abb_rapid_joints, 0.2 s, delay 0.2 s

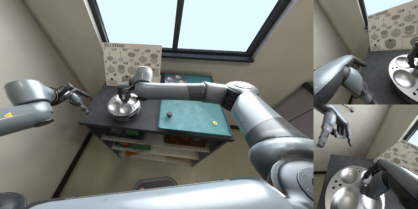R joints 69 36 -72 105 54 -49 53, 545 139 111, -9 23 -97, 75 65 8, 3, tips 17 32 123, 25 61 124, 6 44 67, -13 41 60. L joints 47 116 -64 141 55 -39 95, 496 314 148, 8 -29 -95, -92 -39 4, 70, tips 17 13 122, 29 -104 124, 6 -43 75, -13 -40 67. Torso joints 655. Base. Head -5 50. Camera 127 -7 545, 64 -6 -77, -9 -100 0
T_ROB_R: MoveAbsJ [69.2,36.1,-72.1,104.9,53.9,-49.0,53.0], vmax, fine, tool0;
T_ROB_R: g_MoveTo 3.4;
T_ROB_R: Set_thumb [17.3,32.4,123.2];
T_ROB_R: Set_index [24.8,60.8,124.2];
T_ROB_R: Set_middle [5.6,43.8,67.4];
T_ROB_R: Set_ring [-13.3,41.2,60.2];
T_ROB_L: MoveAbsJ [47.1,116.0,-64.4,141.0,54.6,-39.1,94.8], vmax, fine, tool0;
T_ROB_L: g_MoveTo 70.0;
T_ROB_L: Set_thumb [16.9,13.0,121.8];
T_ROB_L: Set_index [28.8,-103.7,124.3];
T_ROB_L: Set_middle [5.6,-43.3,74.7];
T_ROB_L: Set_ring [-13.1,-40.2,66.6];
Set_torso [654.6];
Set_base [0.0,0.0,0.0];
Set_head [-5.2,50.0];

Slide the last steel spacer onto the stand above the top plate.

T_ROB_R: MoveAbsJ [68.9,36.0,-72.3,104.7,53.5,-48.7,53.0], vmax, fine, tool0;
T_ROB_R: g_MoveTo 9.1;
T_ROB_R: Set_thumb [17.1,28.1,123.3];
T_ROB_R: Set_index [24.9,65.0,124.3];
T_ROB_R: Set_middle [5.6,43.8,68.0];
T_ROB_R: Set_ring [-13.3,41.2,60.8];
T_ROB_L: Set_thumb [17.0,12.9,121.8];
T_ROB_L: Set_index [29.1,-105.5,124.2];
T_ROB_L: Set_middle [5.6,-43.4,74.4];
T_ROB_L: Set_ring [-13.2,-40.3,66.3];
